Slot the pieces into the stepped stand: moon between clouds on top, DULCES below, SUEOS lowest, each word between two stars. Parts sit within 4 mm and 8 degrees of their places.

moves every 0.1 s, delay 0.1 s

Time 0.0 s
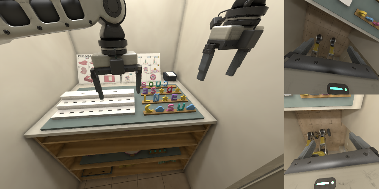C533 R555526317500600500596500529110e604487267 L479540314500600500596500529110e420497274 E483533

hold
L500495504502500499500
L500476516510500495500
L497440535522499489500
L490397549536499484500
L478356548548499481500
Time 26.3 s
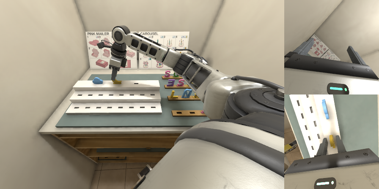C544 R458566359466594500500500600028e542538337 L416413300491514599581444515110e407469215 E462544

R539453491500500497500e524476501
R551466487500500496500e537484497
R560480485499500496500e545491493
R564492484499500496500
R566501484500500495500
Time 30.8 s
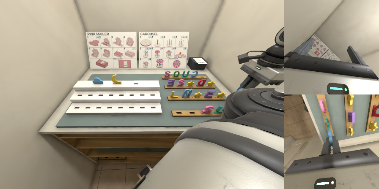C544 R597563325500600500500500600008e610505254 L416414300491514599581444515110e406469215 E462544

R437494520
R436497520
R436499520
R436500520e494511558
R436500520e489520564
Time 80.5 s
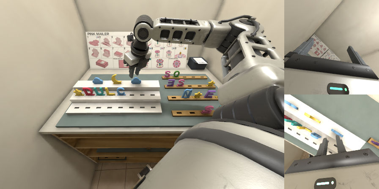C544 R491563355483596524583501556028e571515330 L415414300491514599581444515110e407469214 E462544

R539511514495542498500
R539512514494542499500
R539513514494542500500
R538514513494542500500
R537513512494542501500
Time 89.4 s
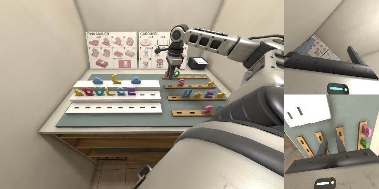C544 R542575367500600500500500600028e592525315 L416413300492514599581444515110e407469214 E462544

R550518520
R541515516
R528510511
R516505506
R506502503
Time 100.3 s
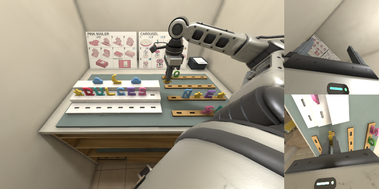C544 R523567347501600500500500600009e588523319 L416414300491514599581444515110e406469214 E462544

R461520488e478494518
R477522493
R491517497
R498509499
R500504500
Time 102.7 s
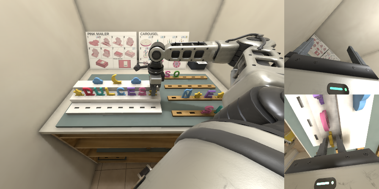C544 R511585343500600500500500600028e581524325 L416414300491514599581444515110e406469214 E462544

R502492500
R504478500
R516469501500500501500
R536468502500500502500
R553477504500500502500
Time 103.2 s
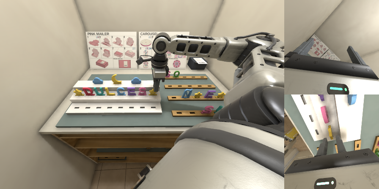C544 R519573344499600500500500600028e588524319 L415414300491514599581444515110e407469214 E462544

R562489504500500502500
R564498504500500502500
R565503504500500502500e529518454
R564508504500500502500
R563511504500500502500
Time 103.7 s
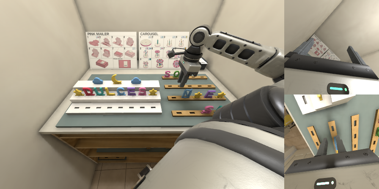C544 R553572346494600500500500600028e606532295 L416414300492514599581444515110e406469214 E462544

R561515504500500501500
R555521504500500501500e509510470
R542525503500500501500
R523523502
R509516501
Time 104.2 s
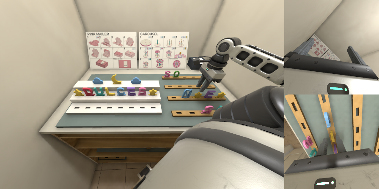C544 R578583347491600500500500600028e610536281 L416414300491514599581444515110e406469214 E462544

R502508500
hold
R500500500
hold
R500506500
R499518500
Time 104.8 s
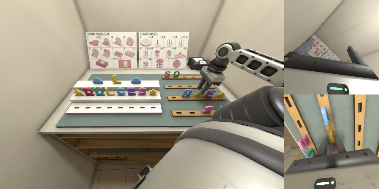C544 R578585347491600500500500600028e611536280 L416414300491514599581444515110e406469214 E462544

R499523500
R500519500
R500512500500500500472
hold
hold
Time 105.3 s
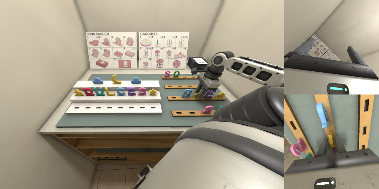C544 R578594347491600500500500600014e611536281 L416414300491514599581444515110e406469214 E462544

hold
R500491500e500503499
R500475500e500503499
R499457500e500500501
R498443500
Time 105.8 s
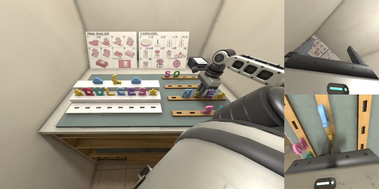C544 R578587347491600500500500600008e611536281 L416414300491514599581444515110e406469214 E462544

R489440499e499483512
R473445497e498473517
R455458494e494478524
R442473493e489488532
R435485492
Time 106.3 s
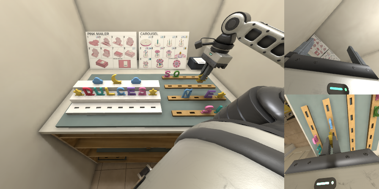C544 R564560345492600500501500600009e608527291 L416413300491514599581444515110e407469214 E462544

R433493492
R433499491
R433503492
R433506492
R434508492
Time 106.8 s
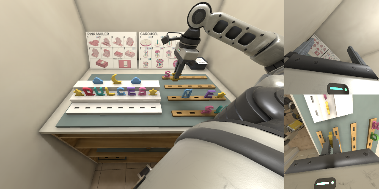C544 R529558341492600500500500600009e593524314 L416414300491514599581444515110e407469214 E462544

R434508492e454496539
R434508492e450494536
R434508492
R434509492
R434509492
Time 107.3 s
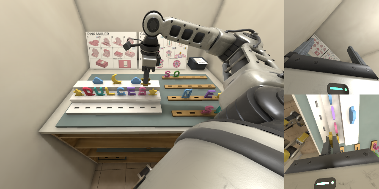C544 R493562337492600500500500600009e565523333 L416413300491514599581444515110e407469214 E462544

R434509492
R434509492
R434509493e435497503
R434509493
R434508493
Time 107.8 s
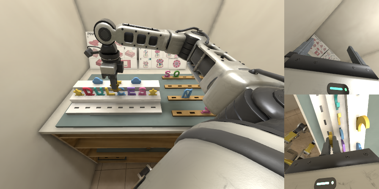C544 R458566333492600500500500600009e530522337 L416413300491514599581444515110e407469215 E462544

R434509493
R434510494
R435513494
R439517494
R449522495
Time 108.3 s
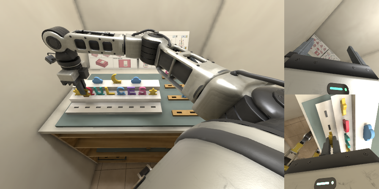C544 R423572328492600499500501600009e496524325 L416413300491514599581444515110e407468215 E462544

R465525498
R481523500
R493515503
R499507502
hold
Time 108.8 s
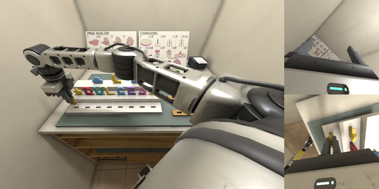C544 R410582327491600500500500600009e486529316 L416413300491514599581444515110e407468215 E462544

R500501501
R500501501
hold
hold
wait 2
R500510500
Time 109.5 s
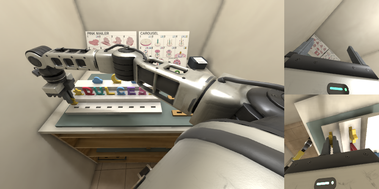C544 R410583327491600500500500600009e486529316 L416413300491514599581444515110e407468215 E462544

R500519500
R500520500
R500514500
R500508500
R500505500
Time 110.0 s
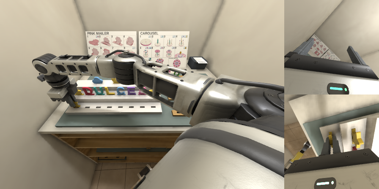C544 R410590327491600500500500600009e486533316 L416413300491514599581444515110e407468215 E462544

R500502500
R500501500
hold
hold
R500500500500500500519
hold
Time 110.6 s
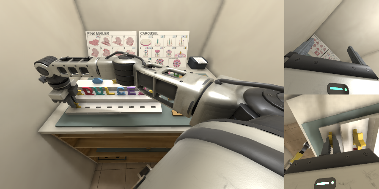C544 R410591327491600500500500600016e486533316 L416413300491514599581444515110e407468215 E462544

hold
hold
R501492500
R501477501
R506461503
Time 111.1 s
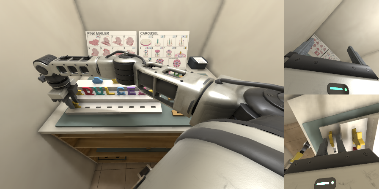C544 R410587327491600500500500600028e486531316 L416413300491514599581444515110e407468214 E462544

R513450507e512472513
R525448514
R536455521500500499500
R546467526
R551477529
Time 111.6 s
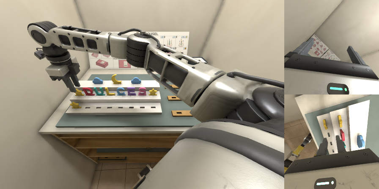C544 R425564335492600500500500600028e500521327 L415414300491514599581444515110e407469214 E462544

R555486531500500498500e549493523
R556493532
R556498532
R556502531499500499500
R556506531499500498500
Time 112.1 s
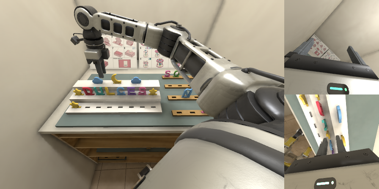C544 R455560352493600500500500600028e527520337 L416413300492514599581444515110e407469214 E462544

R556507531
R555509532500500498500e544504501
R555511532e543504498
R555512531e540505496
R555513531500500499500e537506494
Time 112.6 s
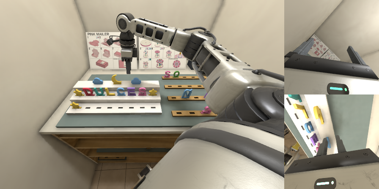C544 R485566369495600500500500600028e551524337 L415414300491514599581444515110e406469214 E462544

R555512531500500498500e530503494
R555511531
R555512531
R555513532500500499500
R555512532500500498500
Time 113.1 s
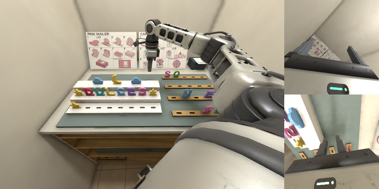C544 R514572385497600500500500600028e565526333 L416414300491514599581444515110e406469214 E462544

R555511531
R553513530501500499500
R551515529501500499500
R541516523
R525516515
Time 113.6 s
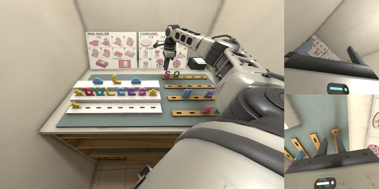C544 R542579400499600499500501600028e567528333 L416414300491514599581444515110e406469214 E462544

R511512508501500499500
R504506503
hold
hold
hold
R499513500e500502500
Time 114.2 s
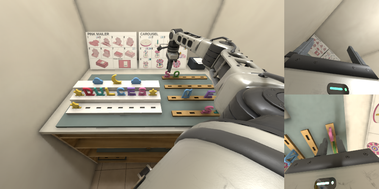C544 R545583402500600500500500600028e566529333 L416414300491514599581444515110e406469214 E462544

R499525500e499505500
R499525500
R500517500500500500472
R500508500
hold
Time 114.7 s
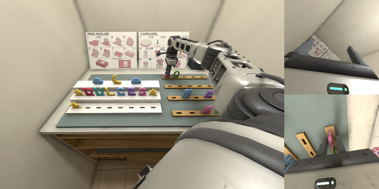C544 R545592402500600500500500600008e565532333 L416414300491514599581444515110e406469214 E462544

R500501500
R500498500
R500485500
R500468500
R499450499
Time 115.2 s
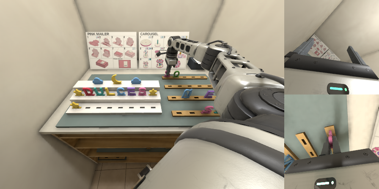C544 R544588402500600500500500600009e566530333 L416414300491514599581444515110e406469214 E462544

R495441497
R481445488
R465455478
R454468471e501489498
R448478467
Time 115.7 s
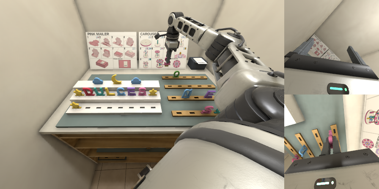C544 R534561396500600501500499600009e566521333 L416414300491514599581444515110e407469214 E462544

R445485465
R444489464
R444492465
R444493465e476494507
R444492465
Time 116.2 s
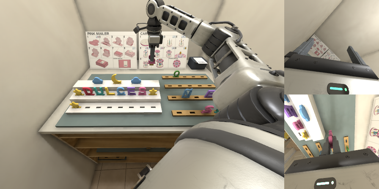C544 R505554377500600501500499600009e558519335 L416413300491514599581444515110e407469214 E462544

R445492464
R445492465
R444493465e460489503
R444495465e458484500
R445497465e458486497
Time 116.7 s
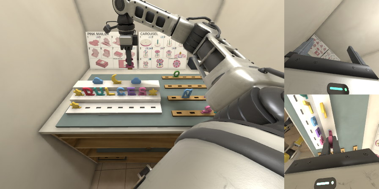C544 R475550359500600500500500600009e539514337 L416414300491514599581444515110e407469214 E462544

R445500465
R444504465
R445509465
R447515466
R449524468e456508484
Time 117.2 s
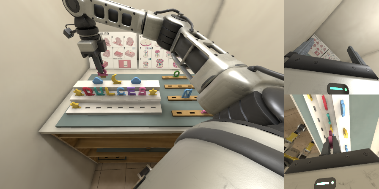C544 R446552340500600500500500600009e513514332 L416413300491514599581444515110e407469214 E462544

R454533471e459511483
R463545477e467518485
R473552484
R485547491
R494536496
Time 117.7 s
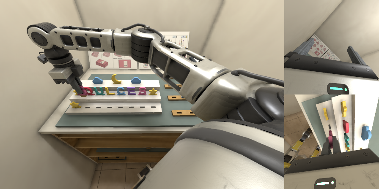C544 R425573327500600500500500600009e497523325 L416413300491514599581444515110e407469214 E462544

R499522499
R500510500
R500504501
hold
R500501500
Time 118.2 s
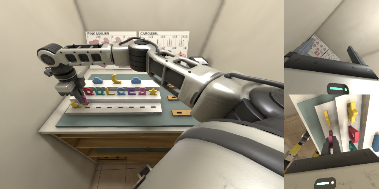C544 R425582327500600500500500600009e497526325 L416413300491514599581444515110e407469214 E462544

hold
hold
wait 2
R501509500
R501517500
R501518500
